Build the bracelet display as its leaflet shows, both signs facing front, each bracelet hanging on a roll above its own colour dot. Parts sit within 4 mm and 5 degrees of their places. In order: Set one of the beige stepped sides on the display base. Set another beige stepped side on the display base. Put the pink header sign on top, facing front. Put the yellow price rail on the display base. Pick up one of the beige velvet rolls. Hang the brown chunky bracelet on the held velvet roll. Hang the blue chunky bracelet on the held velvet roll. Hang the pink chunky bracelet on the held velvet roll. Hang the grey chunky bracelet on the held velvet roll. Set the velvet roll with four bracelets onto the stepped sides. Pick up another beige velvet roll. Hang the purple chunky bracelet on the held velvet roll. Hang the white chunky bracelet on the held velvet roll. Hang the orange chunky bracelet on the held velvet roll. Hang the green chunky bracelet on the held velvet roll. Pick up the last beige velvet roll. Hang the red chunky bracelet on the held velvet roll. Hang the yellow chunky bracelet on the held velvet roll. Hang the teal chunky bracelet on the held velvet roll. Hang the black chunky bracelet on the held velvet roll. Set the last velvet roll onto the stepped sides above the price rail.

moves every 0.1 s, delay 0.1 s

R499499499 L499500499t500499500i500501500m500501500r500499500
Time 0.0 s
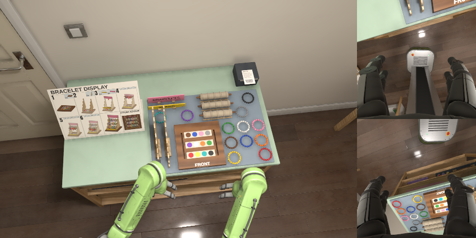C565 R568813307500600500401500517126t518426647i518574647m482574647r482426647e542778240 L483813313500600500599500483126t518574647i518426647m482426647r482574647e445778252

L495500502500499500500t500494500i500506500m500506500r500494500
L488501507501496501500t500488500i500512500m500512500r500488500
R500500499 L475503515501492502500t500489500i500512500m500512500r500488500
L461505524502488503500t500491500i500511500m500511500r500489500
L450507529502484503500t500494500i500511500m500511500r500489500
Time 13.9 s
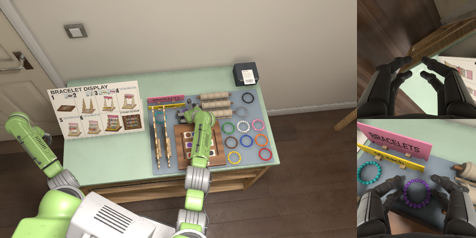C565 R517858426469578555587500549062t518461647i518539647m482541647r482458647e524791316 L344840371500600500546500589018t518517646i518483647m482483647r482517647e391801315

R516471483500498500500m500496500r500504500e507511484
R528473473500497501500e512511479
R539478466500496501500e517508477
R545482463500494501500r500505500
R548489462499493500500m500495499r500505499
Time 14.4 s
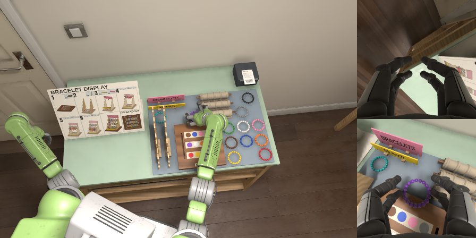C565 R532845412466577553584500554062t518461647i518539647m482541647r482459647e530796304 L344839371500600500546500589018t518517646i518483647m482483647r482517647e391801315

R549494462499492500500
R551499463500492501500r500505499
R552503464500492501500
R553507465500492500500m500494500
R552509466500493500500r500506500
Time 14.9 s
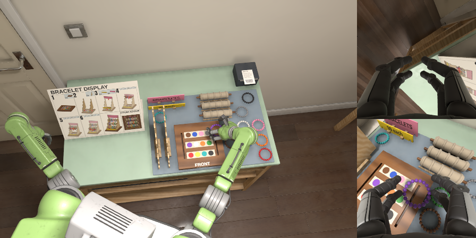C565 R555844394459577549577500564062t518461647i518539647m482541646r482459646e540796298 L344839371500600500546500589018t518517646i518483647m482483647r482517647e391801315

R552511466499493500500
R551513466499493500500e531500498 Le500499501
R550513467500494499500
R548513468500495499500m500493499
R542509472500496499500r500507499
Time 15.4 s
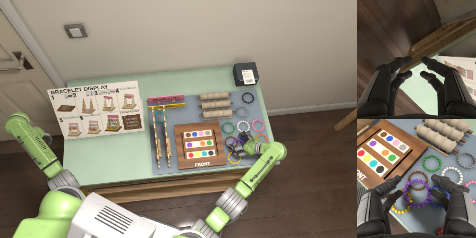C565 R585852375453577543568500573062t518461647i518539647m482541647r482459647e559794295 L344839371500600500546500589018t518517646i518483647m482483647r482517647e391801315

R533509476
R522506483500499499500
R513503490500499499500
R506500495
Rm500492500e502506501
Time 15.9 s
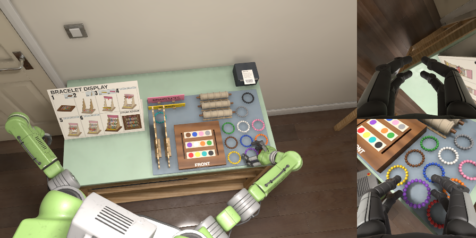C565 R596855367453578542566500575062t518461647i518539647m482541646r482459646e567791294 L345839371500600500546500589018t518517646i518483647m482483647r482517647e391801314

Rr500507500
Re501505501
R499500499m500492499r500508500
Rm500492499
hold
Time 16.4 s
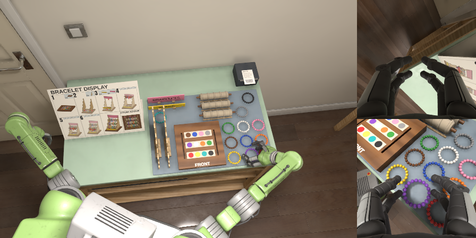C565 R596855368453578542566500575062t518461647i518539647m482540647r482459647e566793294 L344839371500600500546500589018t518517646i518483647m482483647r482517647e391801315

Rm500492499r500509499
R499505499499499501500
R499511500m500491499
R499514500
R499514499t500497500i500503500m500494499r500506499
R499511499t500491500i500509500m500500499r500500499
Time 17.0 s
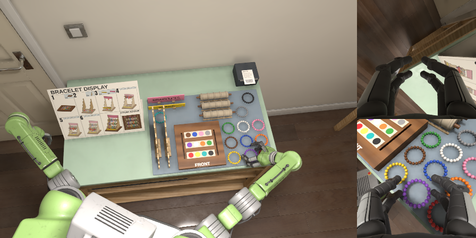C565 R596859368452578540565501576062t518461647i518539647m482540647r482459647e568793295 L344839371500600500546500589018t518517646i518483647m482483647r482517647e391801315

R500508499t500487500i500514500m500507500r500493500
Rm500509500r500491500
R499503498m500512501r500491501
Rm500515500r500490500
Rm500516500r500491500
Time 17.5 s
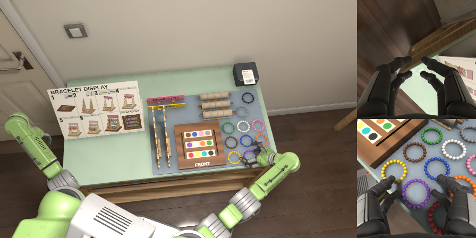C565 R596862368452578541565500576088t518448647i518552647m482542646r482454647e568793295 L344839370500600500546500589018t518517646i518483647m482483647r482517647e391801315

Rm500516500r500491500
Rm500516500r500492500
Rm500518499r500494499
Rm500518499r500497499
R500500500m500518498r500502500
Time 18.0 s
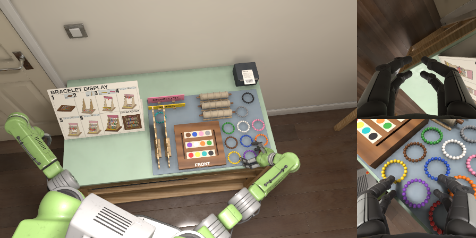C565 R596862368453578541565500576090t518447647i518553647m482549647r482443647e568794295 L344839370500600500546500589018t518517646i518483647m482483647r482517647e391801315

R500496500m500517498r500504501
R500487499r500504501e499498499
R498479498t500503500i500499500m500498501r500503500e497499498
R494480498t500509500i500493500m500487502r500507500
R487484499500501500500t500510500i500489500m500485502r500511500
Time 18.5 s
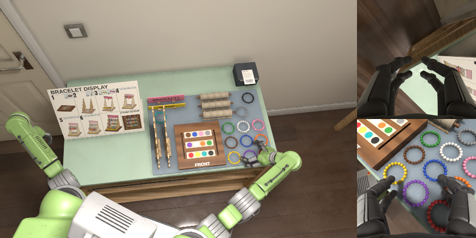C565 R596858368452578540565501576089t518448647i518553647m482565645r482447647e567794294 L345839371500600500546500589018t518517646i518483647m482483647r482517647e392801315

R474484501500502500500t500507500i500489500m500487501r500511500
R460481503501504500500i500489500m500489500r500511500
R449479503501505500500t500501500i500489500m500490500r500511500
R444477503501505500500t500503500i500488500m500490500r500512500
R442475504501506500500t500506500i500488500m500489500r500512500
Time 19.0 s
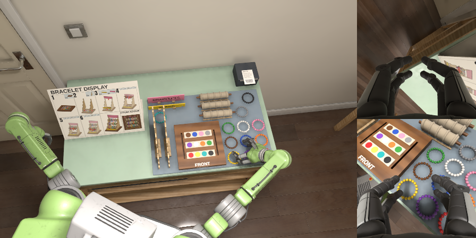C565 R580848369455578544569499572064t518457647i518538647m482546647r482461647e552799288 L345839371500600500546500589018t518517646i518483647m482483647r482517647e392801314

R442476505501507500500t500510500i500487500m500488500r500512500
R443476505501507500500t500512500i500487500m500488500r500513500
R444476506502507500500t500512500i500494500m500487500r500511500e467506483
R444476506502508501500t500513499i500494499m500487499r500506499e470506483
R444476505502510501500i500498499e473506483
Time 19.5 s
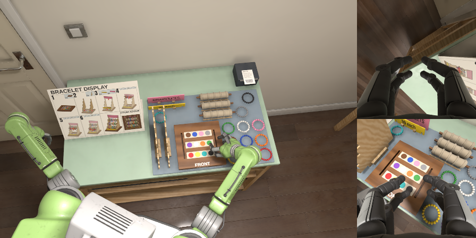C565 R550835372463578551578496562034t518471647i518521647m482529647r482479647e531803278 L344839371500600500546500589018t518517646i518483647m482483647r482517647e392801315

R445475505503511501500t500507498i500486496m500489497r500512496
R445475504504512502500t500501500i500498500m500498500r500501500
R445475502505514503500t500501500i500499500m500498500r500501500
R445478498505516503500t500510497i500488495m500486495r500512495
R446484493506517504500t500500501i500502501m500499501r500497501
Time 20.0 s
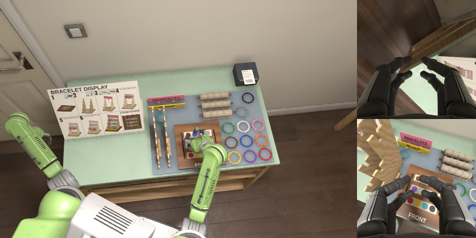C565 R520822376474574562590495543018t518480646i518514646m482518646r482486646e518805268 L344839371500600500546500589018t518517646i518483647m482483647r482517647e391801315

R450490487507517505500t500501500i500499500m500498500r500501500
R458495484506514505500t500497502i500509503m500506503r500491503
R466499485505511505500
R477501489503507503500
R486501493502504502500
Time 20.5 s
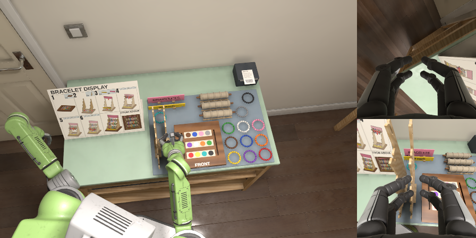C565 R494817370489565575599500515017t518483646i518516646m482516646r482484646e512808253 L344839371500600500546500589018t518517646i518483647m482483647r482517647e392801315

R494500496
hold
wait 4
R501500498
hold
hold
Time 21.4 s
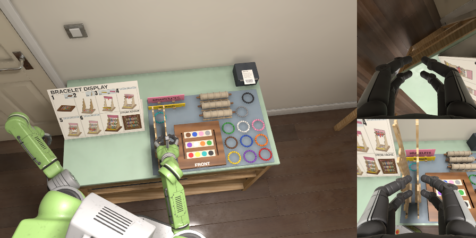C565 R492817369490564576599501513018t518483646i518517646m482517647r482483646e512809252 L344839371500600500546500589018t518517646i518483647m482483647r482517647e392801315

R501499499
hold
R501500500
R501504505500501500500e499504506
R501509512
R500514518
R499517521
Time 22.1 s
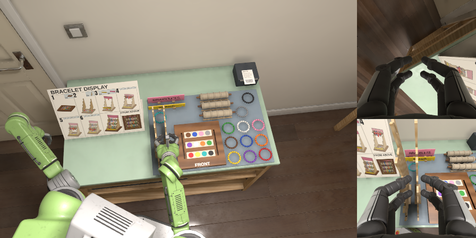C565 R492820371491564576599501512018t518483646i518517646m482517647r482483646e512810255 L344840371500600500546500589018t518517646i518483647m482483647r482517647e391801315

R499517521
R499515518t500502500i500498500m500497500r500502500
R499512513t500505500i500496500m500495500r500504500
R499508508m500495500
R500504504t500505500i500495500m500495500r500504500
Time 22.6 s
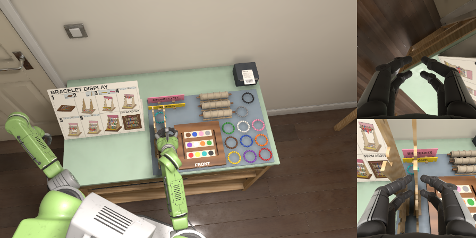C565 R491828382491565576599501512015t518485646i518516646m482515647r482484646e511812262 L344839371500600500546500589018t518517646i518483647m482483647r482517647e392801315

Rt500505500i500496500m500495500r500504500
Ri500496500m500495500r500504500
Rt500505500i500495500m500495500r500504500
Rt500499500i500495500m500500499r500504500
Rt500502499i500498499m500496498r500501499
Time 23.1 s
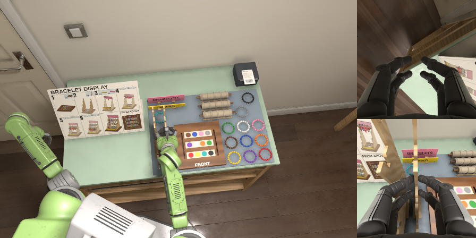C565 R491829383491564576599500512003t518491647i518510647m482509648r482490647e510812263 L344839371500600500546500589018t518517646i518483647m482483647r482517647e392801315

R500499499t500512494i500485492m500482491r500515493
R500494499t500522488i500472483m500469482r500528483
R501488498t500528483i500464475m500462474r500536475
R502481498i500465476r500535476
R505478498501501501500
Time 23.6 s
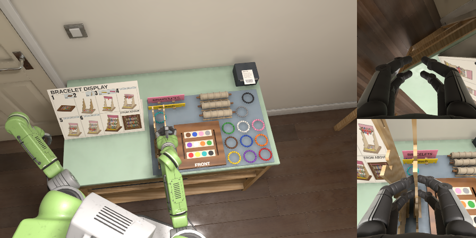C565 R491825383491564576599500512000t518492646i518508646m482507646r482492645e510811264 L344839371500600500546500589018t518517646i518483647m482483647r482517647e391801315

R518478497504501501500t500526484
R532482496505500501500
R541491498505500501500
R541498500505500501500
R532504500
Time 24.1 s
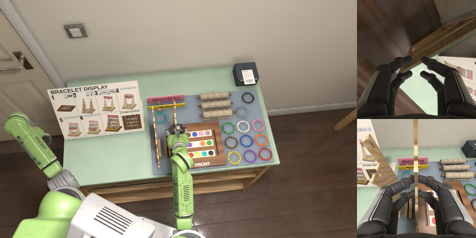C565 R507818383490558581599501512000t518492646i518508646m482507646r482492645e513811261 L344839371500600500546500589018t518517646i518483647m482483647r482517647e391801315

R520504499
R509502499
Re500507501
hold
R500499498
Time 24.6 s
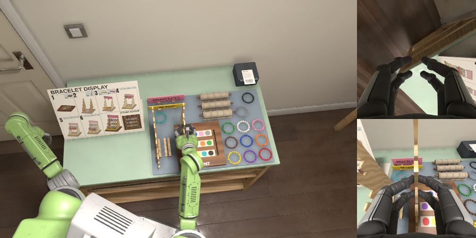C565 R512820383490558581599501511000t518492646i518508646m482507646r482492645e513812261 L344839371500600500546500589018t518517646i518483647m482483647r482517647e391801315

hold
R501502499501500499500
R501504499500500498500
R500505499500499498500
R500504499
R501504499
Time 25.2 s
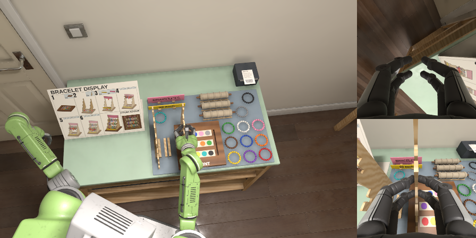C565 R512821383491558581599499512000t518492646i518508646m482507646r482492645e513813260 L344839371500600500546500589018t518517646i518483647m482483647r482517647e391801315

R499502498
R497501498
R496501498
R496501498
R498501497
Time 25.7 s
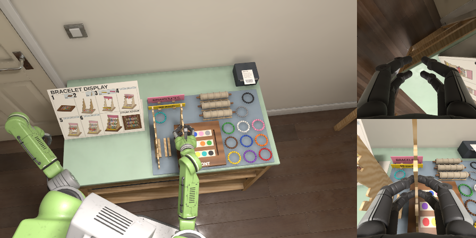C565 R511823383491558581599499512000t518492646i518508646m482507646r482492645e513813260 L344839371500600500546500589018t518517646i518483647m482483647r482517647e391801315

R502502496
R504501495
R504500495
R503500496500500500500
R502501498498500500500
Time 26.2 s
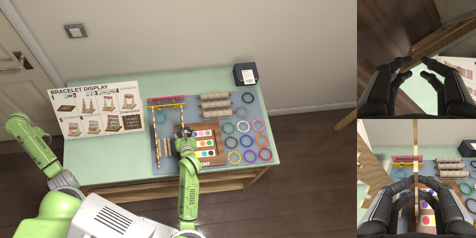C565 R511824382491558581599499512000t518492646i518508646m482507646r482492645e513814258 L344839371500600500546500589018t518517646i518483647m482483647r482517647e391801315

R501501501497500500500
R501501503496500500500
R500502503496500499500
R500503502
R500503501498500500500
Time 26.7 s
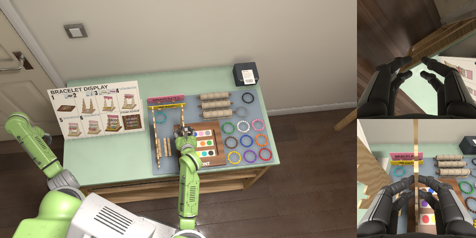C565 R511825383491562578599498512000t518493646i518508646m482507646r482492645e513812262 L344839371500600500546500589018t518517646i518483647m482483647r482517647e391801315

R500503502498500500500
R500503502498500500500
R500505501
R501503500
hold
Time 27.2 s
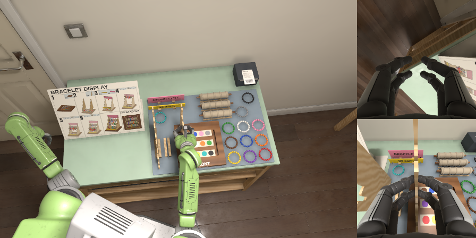C565 R511828385491564576599499512000t518492646i518508646m482507646r482492645e513812264 L344839371500600500546500589018t518517646i518483647m482483647r482517647e391801315

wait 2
R500502499t500514493i500480490m500480490r500519490
Rt500499500i500499500m500499500r500501500
Ri500501500m500501500r500499500
R501502499t500499500i500501500m500501500r500499500
Rt500499499i500501499m500501499r500499499
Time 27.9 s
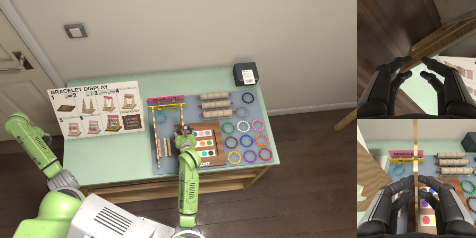C565 R511828384491564576599499512004t519490646i518510646m482509647r482489646e513812264 L344839371500600500546500589018t518517646i518483647m482483647r482517647e391801315

hold
Rt500495500i500505500m500506500r500496500
Rt500493500i500508500m500509500r500492500
Rt500494501i500507501m500507501r500493501
Rr500496501
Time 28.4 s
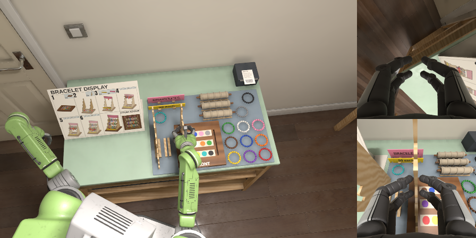C565 R511828385491564576599499512017t519483646i518516646m482517646r482483645e513812264 L344839371500600500546500589018t518517646i518483647m482483647r482517647e391801315

hold
hold
hold
R501495494
R502490488
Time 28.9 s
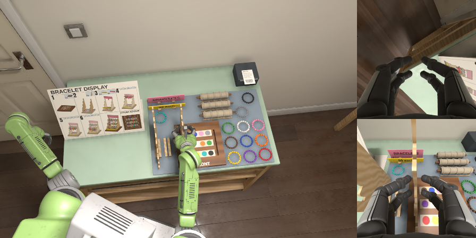C565 R511828384491564576599499512019t519482647i518518646m482518647r482482646e513812264 L344839371500600500546500589018t518517646i518483647m482483647r482517647e391801315

R503484481
R503480477e500499487 Le500499500
R504480476e500501489 Le500498500
R503481478m500499500
R499486483t500501500i500499500r500501500
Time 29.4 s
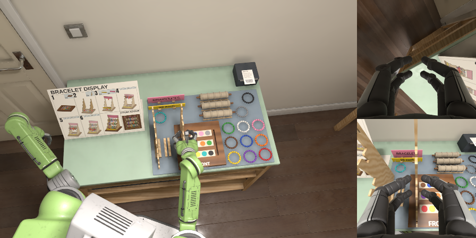C565 R513819374491564576599499512019t519482647i518518646m482518647r482482646e513812258 L344839371500600500546500589018t518517646i518483647m482483647r482517647e392800315

R493492488
R480496490
R465498490500501499500
R453500489501502499500
R448501491
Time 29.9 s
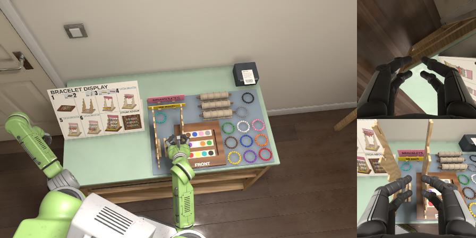C565 R502816368493564576599498511017t519483647i518517646m482517647r482483646e513811253 L344839371500600500546500589018t518517646i518483647m482483647r482517647e392800315

R454502495501500501500
R463502500500499502500
R475502501499499502500
R485500501499499502500
R494500499
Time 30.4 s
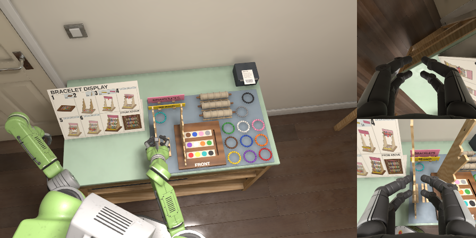C565 R481817368492564576599499511017t519483647i518517646m482517647r482483646e511811255 L344839371500600500546500589018t518517646i518483647m482483647r482517647e392800315

hold
hold
hold
R499504505
R498510512
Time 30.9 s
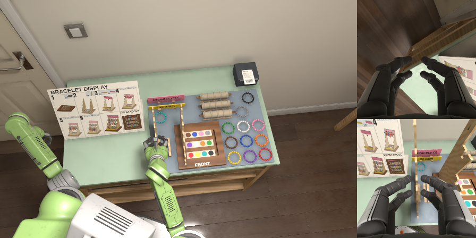C565 R480817368491564576599500511017t519483647i518517646m482517647r482483646e511811255 L344839371500600500546500589018t518517646i518483647m482483647r482517647e392800315

R498516518
R499518520
R499517519
R499515517t500503500i500498500m500497500r500502500
R499511513t500505500i500495500m500494500r500504500
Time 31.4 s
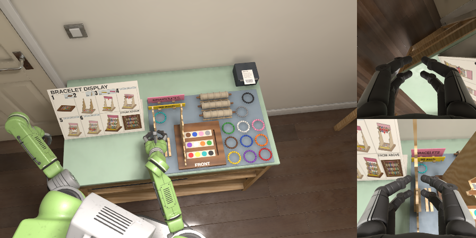C565 R479827379491564576599500511016t519484647i518517646m482516647r482483646e508813263 L344839371500600500546500589018t518517646i518483647m482483647r482517647e392800315

R499508509t500505500r500504500
R500504504t500505500i500495500m500494500r500504500
Rt500505500i500495500m500494499r500504500
Rt500505500i500495500m500494499r500504500
Rt500499500i500495500m500499499r500504500
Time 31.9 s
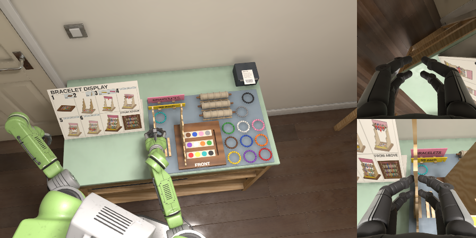C565 R479829382491564576599500511004t519490647i518510647m482510647r482488646e508814265 L344839371500600500546500589018t518517646i518483647m482483647r482517647e392800314

Rt500499499i500500499r500505500
R500499499t500503499i500498499m500498499r500501500
Rt500514495i500485493m500483493r500514493
Rt500523489i500470483m500469483r500528483
Rt500528483i500461473m500461473r500536474
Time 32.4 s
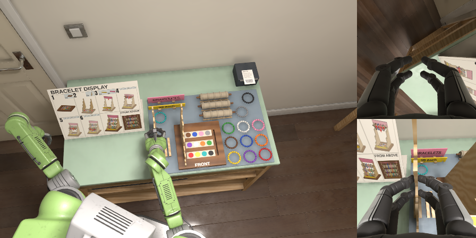C565 R479829382491564576599500511001t519492647i518509646m482509647r482491646e508814265 L344839371500600500546500589018t518517646i518483647m482483647r482517647e392800315

Ri500462474r500535476
Rm500463474
hold
hold
R500493499
R500488499
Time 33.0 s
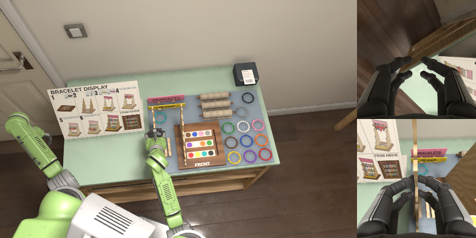C565 R479829382491564576599500511000t519492646i518508646m482508646r482492645e508814265 L344839371500600500546500589018t518517646i518483647m482483647r482517647e392800315

R500483498
R498481497
R489479493500499501500
R479479489
R470477485500497500500
